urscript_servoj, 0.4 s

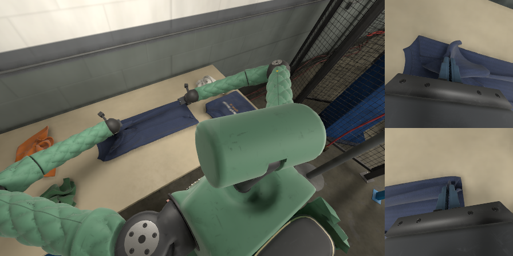R joints 87 55 -118 110 -148 49 -96, 800 -320 853, 61 0 -79, 0 -100 0, 5. L joints 78 48 -104 111 32 -61 85, 807 196 880, 63 0 -78, 0 -100 0, 3. Torso joints 754. Base. Camera 44 193 1828, 43 -38 -82, -55 -83 9
servoj([1.5175, 0.9686, -2.0654, 1.9161, -2.5781, 0.8550, -1.6668]) # right
rq_move(244) # right
servoj([1.3656, 0.8306, -1.8213, 1.9403, 0.5556, -1.0720, 1.4749]) # left
rq_move(249) # left
set_torso([0.754])
set_base([0.000, 0.000, 0.0000])

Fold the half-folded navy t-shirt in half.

servoj([1.5971, 0.9348, -2.0876, 1.8556, -2.3245, 0.8417, -1.8269]) # right
rq_move(241) # right
servoj([1.4525, 0.7957, -1.8107, 1.8602, 0.7876, -1.0752, 1.3349]) # left
rq_move(254) # left
